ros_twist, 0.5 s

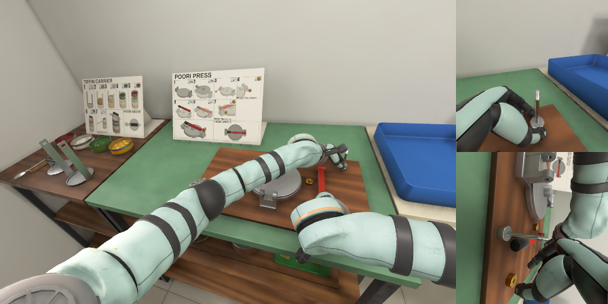R 541 27 54, 41 -55 -73, 80 60 0, 18, tips 13 18 105, 13 60 106, 5 37 62. L 764 56 23, 20 -65 -73, -96 -29 0, 8, tips 13 -24 104, 13 -54 105, 6 -37 59. Base. Head 34 25. Camera 202 53 478, 62 51 -60, 55 -83 -14

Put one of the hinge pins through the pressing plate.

right_twist: {linear: {x: 0.000, y: 0.000, z: 0.000}, angular: {x: 0.00, y: 0.00, z: 0.00}}
right_gripper: {position: 0.018}
right_thumb: {thumb_x: 0.000, thumb_y: 0.000, thumb_z: 0.000}
right_index: {index_x: 0.000, index_y: 0.000, index_z: 0.000}
right_middle: {middle_x: 0.000, middle_y: 0.000, middle_z: 0.000}
left_twist: {linear: {x: -0.003, y: 0.015, z: 0.033}, angular: {x: 0.07, y: 0.03, z: 0.00}}
left_gripper: {position: 0.000}
left_thumb: {thumb_x: 0.000, thumb_y: 0.000, thumb_z: 0.000}
left_index: {index_x: 0.000, index_y: 0.000, index_z: 0.000}
left_middle: {middle_x: 0.000, middle_y: 0.000, middle_z: -0.006}
cmd_vel: {linear: {x: 0.000, y: 0.000}, angular: {z: 0.000}}
head: {pan: 0.00, tilt: 0.00}
